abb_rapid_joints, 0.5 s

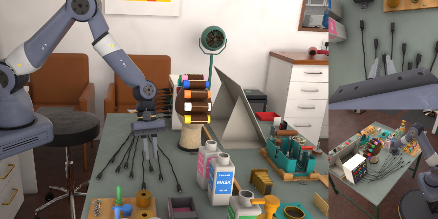R joints 54 54 85 -36 38 97, 293 -455 56, -21 -32 -92, -84 54 0, 19. Torso joints 524. Base. Camera -439 -1042 545, 76 56 -32, 60 -80 4
MoveAbsJ [53.8,54.1,85.4,-36.1,37.6,97.0], vmax, fine, tool0;
g_MoveTo 18.8;
Set_torso [524.2];
Set_base [0.0,0.0,0.0];

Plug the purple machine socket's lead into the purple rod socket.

MoveAbsJ [53.7,54.9,84.7,-36.4,38.3,99.1], vmax, fine, tool0;
Set_base [0.1,-0.1,0.0];
